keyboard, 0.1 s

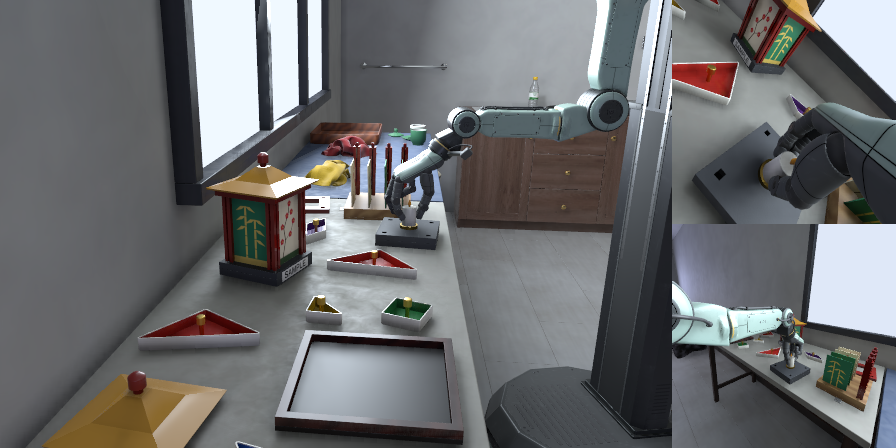R 190 443 1486, -2 100 3, -100 -2 -4, 26, tips 20 34 148, 31 78 150, 8 80 149, -14 52 67. Base. Camera 515, 0 30 95, 100 0 0

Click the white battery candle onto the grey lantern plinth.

> x15 thumb -2 -13 6 index 1 7 3 middle 0 6 3
